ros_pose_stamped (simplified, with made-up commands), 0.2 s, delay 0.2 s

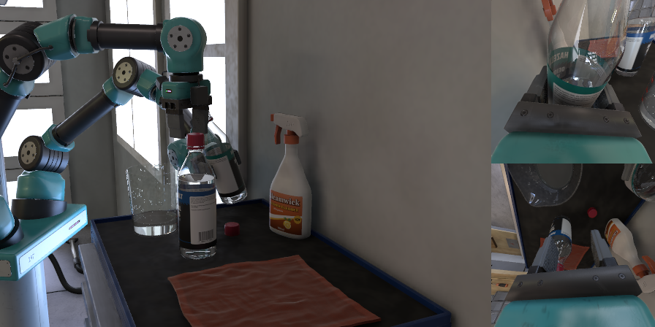R 676 -406 241, 2 3 -100, 58 81 4, 56. L 726 -246 131, 67 -74 1, -69 -63 -36, 68. Camera 896 -1427 395, -9 97 -21, 100 10 0
right_pose: {position: {x: 0.6760, y: -0.4059, z: 0.2405}, orientation: {x: 0.304, y: 0.953, z: 0.019, w: 0.005}}
right_gripper: {position: 0.0560}
left_pose: {position: {x: 0.7260, y: -0.2458, z: 0.1314}, orientation: {x: 0.580, y: -0.396, z: 0.693, w: 0.166}}
left_gripper: {position: 0.0683}

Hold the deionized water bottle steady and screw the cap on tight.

right_pose: {position: {x: 0.7501, y: -0.3795, z: 0.1910}, orientation: {x: 0.208, y: 0.978, z: 0.025, w: 0.007}}
left_pose: {position: {x: 0.7354, y: -0.2336, z: 0.1191}, orientation: {x: 0.636, y: -0.303, z: 0.665, w: 0.248}}
left_gripper: {position: 0.0638}
